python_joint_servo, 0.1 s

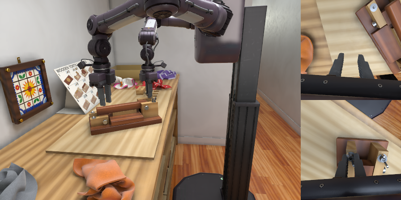R joints 97 4 -109 102 -71 3 151, 369 48 951, 0 0 -100, -59 81 0, 12. L joints 113 56 -122 96 -76 11 115, 494 334 1010, 0 -1 -100, -23 -97 1, 31. Torso joints 797. Base. Camera 176 1091 1279, 17 -93 -32, -99 -16 -4
right.servo_j([1.693, 0.065, -1.894, 1.773, -1.236, 0.053, 2.637])
right.gripper.move(0.012)
left.servo_j([1.967, 0.978, -2.128, 1.673, -1.323, 0.195, 1.999])
left.gripper.move(0.031)
torso.move(0.797)
base.move(0.000, 0.000, 0.000)

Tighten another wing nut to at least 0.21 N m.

right.servo_j([1.668, 0.070, -1.868, 1.764, -1.267, 0.036, 2.809])
right.gripper.move(0.038)
